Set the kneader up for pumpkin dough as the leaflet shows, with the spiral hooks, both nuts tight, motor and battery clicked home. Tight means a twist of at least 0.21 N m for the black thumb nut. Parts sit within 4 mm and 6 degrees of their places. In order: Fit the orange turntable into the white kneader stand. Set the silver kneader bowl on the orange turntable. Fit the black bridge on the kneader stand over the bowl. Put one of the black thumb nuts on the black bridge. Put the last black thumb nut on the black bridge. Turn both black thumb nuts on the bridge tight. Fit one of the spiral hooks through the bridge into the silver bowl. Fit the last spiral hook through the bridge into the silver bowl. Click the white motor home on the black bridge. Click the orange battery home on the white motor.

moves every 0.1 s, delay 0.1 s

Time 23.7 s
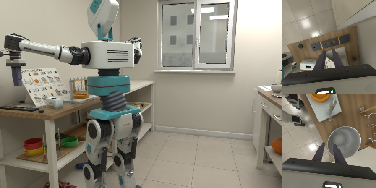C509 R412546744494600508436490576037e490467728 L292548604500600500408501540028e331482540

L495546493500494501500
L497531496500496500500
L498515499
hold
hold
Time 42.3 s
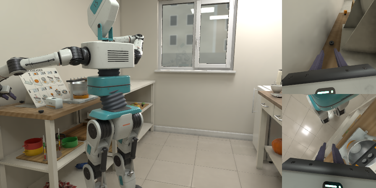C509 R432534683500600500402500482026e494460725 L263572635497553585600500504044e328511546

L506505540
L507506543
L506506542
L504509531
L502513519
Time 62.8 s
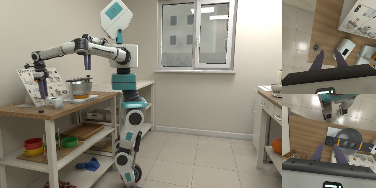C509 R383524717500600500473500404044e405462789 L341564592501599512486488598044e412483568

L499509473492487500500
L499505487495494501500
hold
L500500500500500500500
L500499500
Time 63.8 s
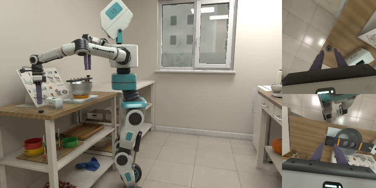C509 R383524717500600500473500404044e405462789 L340571579500600500464500593044e412485568

L501526501499499500500
L501523501
L500517500
L500510499
hold
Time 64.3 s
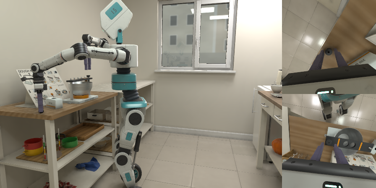C509 R383524717500600500473500404044e405462789 L341583579500600499462501593044e411490569

hold
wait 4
L501500499
hold
L500500500
hold
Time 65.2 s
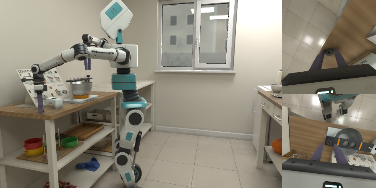C509 R383524717500600500473500404044e405462789 L341584579500600499462501593044e411491568

L500500500500500500460
L500500500500500500460
L500500500500500500460
L500500500500500500460
L500500500500500500490
L500500500500500500490
L500498500500500500490
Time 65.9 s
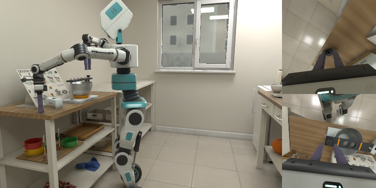C509 R383524717500600500473500404044e405462789 L341584579500600499462501593029e411491569

L500489501500499500500
L501477504500497500500
L505467518500490500500
L509461534501482500500e504471502
L511459544500477499500
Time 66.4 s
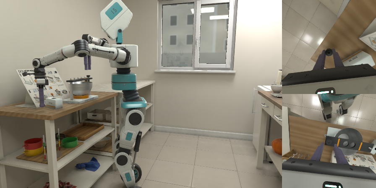C509 R383524717500600500473500404044e405462789 L342575582500600499455500590029e412486568

L513460549500474499500
L514463552500472499500
L514464553501471499500
L514465554501471500500
L514466554501470500500
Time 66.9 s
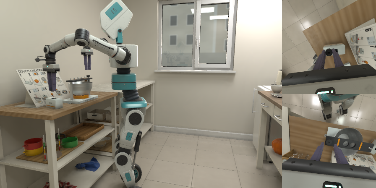C509 R383524717500600500473500404044e405462789 L349552612500600499415500553029e413470573

L514466554501470499500e496472528
L514466554500470499500
L514468555500470500500
L514471556501470500500
L514478557501469500500
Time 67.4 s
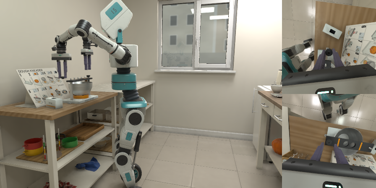C509 R383524717500600500473500404044e405462789 L357534642500600499400500500029e411455589

L514488555500470500500
L510502539500479500500
L505512520501489500500
L501510506
L500504501501499500500
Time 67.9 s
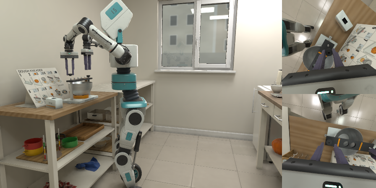C509 R383524717500600500473500404044e405462789 L363532662500600499407500462029e409448606

hold
hold
L502502495
L504504490500500499500
L504504488
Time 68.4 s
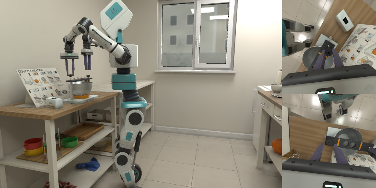C509 R383524717500600499473500404044e405462789 L363533661500600500408500462029e409449605

L504504489
L502502494
L501501498
hold
hold
R500510500
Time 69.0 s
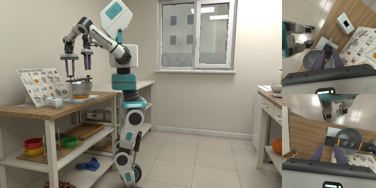C509 R383524717500600499473500404044e405462789 L365534657501600500408501462029e410449601

R501520501501500500500 L500502501
R501525501 L500505501
R500526501 L500507500
R500523500 L500508500
R500518500 L500508500
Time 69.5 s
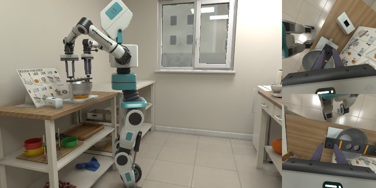C509 R384535717500600501473501404044e403466789 L365537657501600500408501462029e410449601

R500510500 L500505500
R500503500500500501500 L500502501501500501500
hold
R500499500
hold
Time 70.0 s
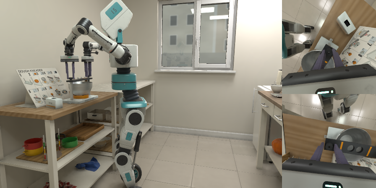C509 R384539717499600501473500404044e402468790 L365538657501600500408501462029e409450601

hold
R500500500500500500460
R500500500500500500460
R500500500500500500460
hold
R500500501500500500469
hold
R500500501500512500500e502495499 L500500501500512500500
